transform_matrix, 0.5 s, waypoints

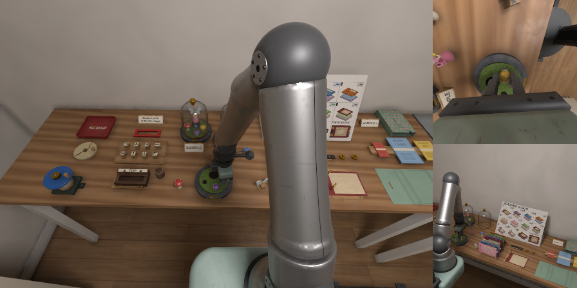R 399 124 65, 0 0 -100, -99 -15 0, 26. Base. Head 0 52. Camera 8 150 767, 62 0 -78, 0 -100 0
matrix: 0.148 -0.989 0.000 0.399 -0.989 -0.148 -0.001 0.124 0.001 0.001 -1.000 0.065; gripper: 0.026
base: 0.000 0.000 0.000
head: 0.000 0.900

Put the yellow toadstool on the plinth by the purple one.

matrix: 0.148 -0.989 0.000 0.399 -0.989 -0.148 -0.001 0.124 0.001 0.000 -1.000 0.059; gripper: 0.017
head: -0.002 0.900
